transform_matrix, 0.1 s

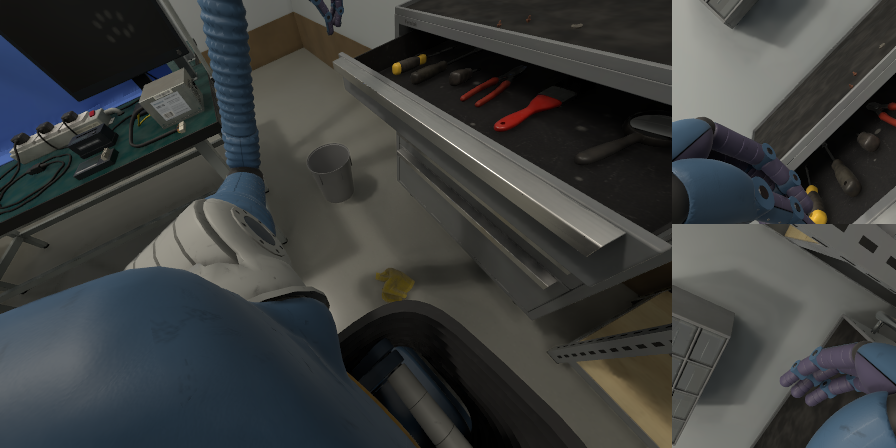R 563 -25 1242, 57 80 15, 79 -50 -36, 116, tips 15 -27 139, 23 111 142, 6 111 142, -11 111 137. L 514 622 997, 37 -8 -93, -90 22 -38, 5, tips 15 -32 144, 23 -52 142, 6 -52 142, -10 -53 138. Head 54 46. Camera 157 68 1151, 19 57 -80, 78 -58 -23
right matrix: 0.213 0.791 0.574 0.563 -0.325 -0.496 0.805 -0.025 0.921 -0.358 0.152 1.242; gripper: 0.116; thumb: 0.015 -0.027 0.139; index: 0.023 0.111 0.142; middle: 0.006 0.111 0.142; ring: -0.011 0.111 0.137
left matrix: -0.230 -0.901 0.368 0.514 -0.973 0.215 -0.082 0.622 -0.005 -0.377 -0.926 0.997; gripper: 0.005; thumb: 0.015 -0.032 0.144; index: 0.023 -0.052 0.142; middle: 0.006 -0.052 0.142; ring: -0.010 -0.053 0.138
head: 0.949 0.798

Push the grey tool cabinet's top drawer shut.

right matrix: 0.213 0.791 0.574 0.563 -0.326 -0.496 0.805 -0.025 0.921 -0.358 0.153 1.242
left matrix: -0.230 -0.901 0.368 0.514 -0.973 0.215 -0.082 0.620 -0.005 -0.377 -0.926 0.986; thumb: 0.015 -0.031 0.144; middle: 0.006 -0.053 0.142; ring: -0.010 -0.052 0.138
